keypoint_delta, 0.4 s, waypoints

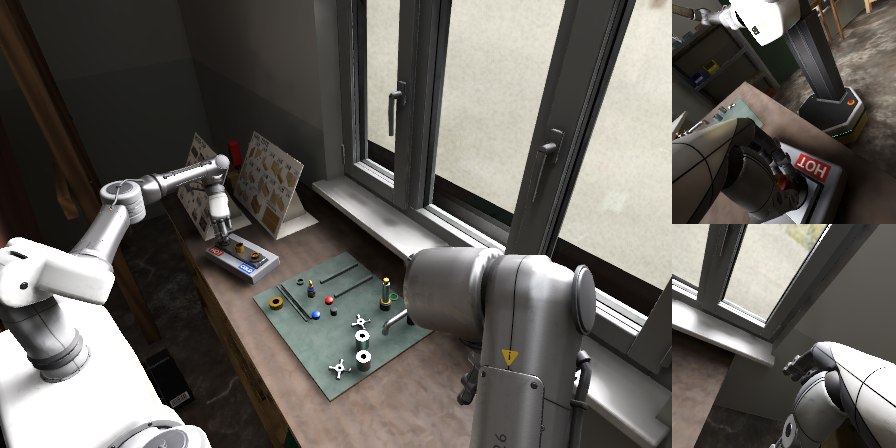R 193 466 308, 0 100 1, 96 0 27, 104, tips 9 -10 133, 25 112 135, 7 113 135, -11 113 131. L -450 826 1142, 0 100 0, -35 0 94, 18, tips 16 -34 134, 26 -65 135, 5 -70 136, -11 -47 60. Base. Camera 1690, -3 57 82, 100 5 0

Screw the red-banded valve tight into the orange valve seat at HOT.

R501500500499500500499500500 L501500500499500505501500496t500503500i500497500m500498500r500500500 B500500500
